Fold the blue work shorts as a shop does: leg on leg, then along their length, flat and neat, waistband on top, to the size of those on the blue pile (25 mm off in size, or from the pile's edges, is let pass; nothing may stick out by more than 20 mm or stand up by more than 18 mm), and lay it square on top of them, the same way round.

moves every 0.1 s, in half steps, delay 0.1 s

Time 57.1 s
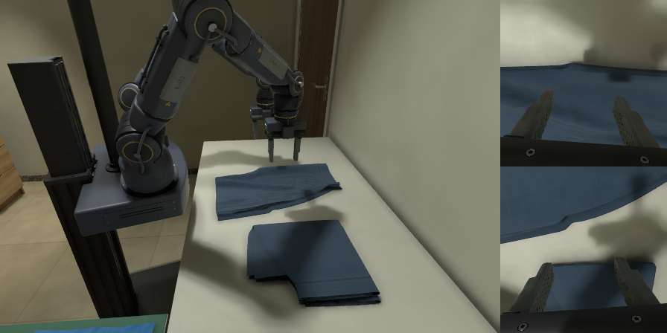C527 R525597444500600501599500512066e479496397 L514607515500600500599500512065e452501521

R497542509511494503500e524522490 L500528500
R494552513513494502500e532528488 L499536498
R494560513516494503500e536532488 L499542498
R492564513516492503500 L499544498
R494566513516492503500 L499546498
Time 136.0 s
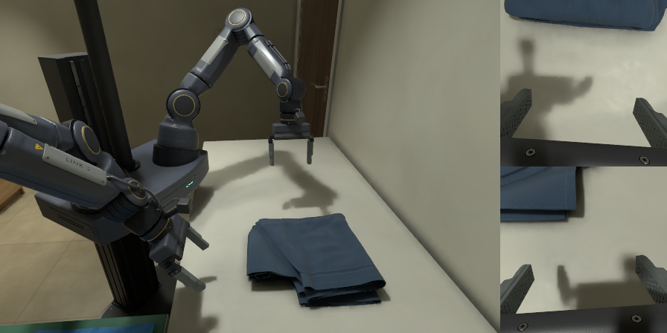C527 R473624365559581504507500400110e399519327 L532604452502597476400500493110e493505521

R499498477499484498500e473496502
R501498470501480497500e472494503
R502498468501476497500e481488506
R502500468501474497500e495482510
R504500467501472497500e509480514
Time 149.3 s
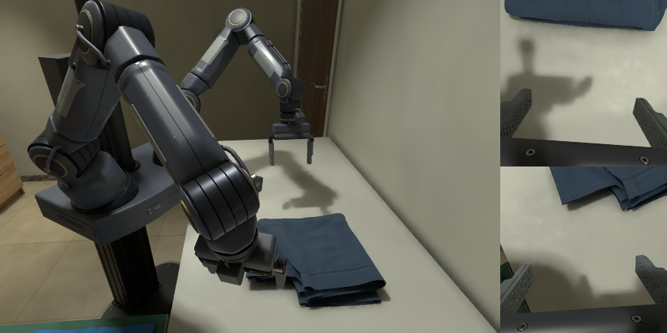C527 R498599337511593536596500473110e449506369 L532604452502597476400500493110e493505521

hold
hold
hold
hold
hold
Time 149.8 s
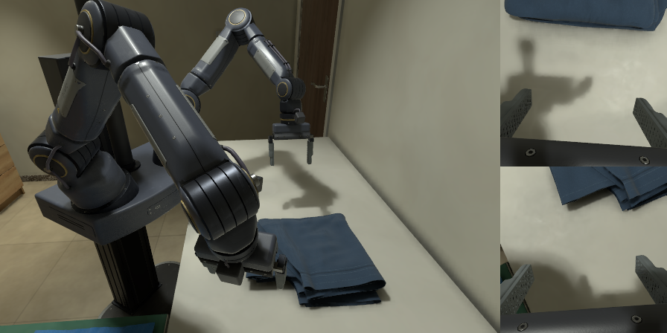C527 R498599337511593536596500473110e449506369 L532604452502597476400500493110e493505521

done
